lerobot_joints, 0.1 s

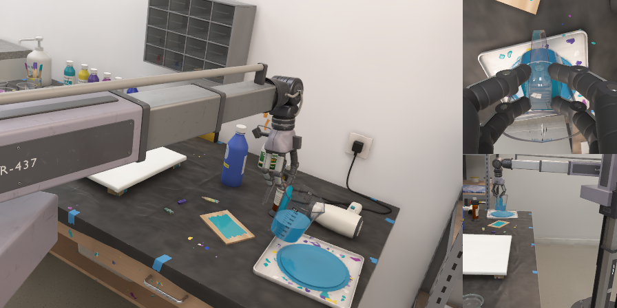R joints -58 180 180 -10 -89 -1, 534 691 196, 15 -8 -99, 52 86 1, 13, tips 18 -14 145, 18 15 146, -18 18 146, -18 -17 146. Torso joints 909. Camera 416 -352 691, -2 92 -39, 98 9 16
{"j1.pos": -57.7, "j2.pos": 179.9, "j3.pos": 179.9, "j4.pos": -9.6, "j5.pos": -89.4, "j6.pos": -0.9, "grip.pos": 10, "thumb_x.pos": 18.4, "thumb_y.pos": -14.3, "thumb_z.pos": 145.4, "index_x.pos": 18.4, "index_y.pos": 14.9, "index_z.pos": 146.0, "middle_x.pos": -18.4, "middle_y.pos": 18.0, "middle_z.pos": 145.8, "ring_x.pos": -18.4, "ring_y.pos": -16.8, "ring_z.pos": 145.8, "t1.pos": 908.7}

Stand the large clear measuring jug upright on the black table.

{"j1.pos": -61.1, "j2.pos": 168.7, "j3.pos": 168.7, "j4.pos": -17.4, "j5.pos": -90.1, "j6.pos": 2.3, "grip.pos": 0, "thumb_x.pos": 18.5, "thumb_y.pos": 11.0, "thumb_z.pos": 132.0, "index_x.pos": 18.4, "index_y.pos": -24.2, "index_z.pos": 122.9, "middle_x.pos": -18.4, "middle_y.pos": -23.8, "middle_z.pos": 118.0, "ring_x.pos": -18.4, "ring_y.pos": 26.1, "ring_z.pos": 116.8, "t1.pos": 908.8}
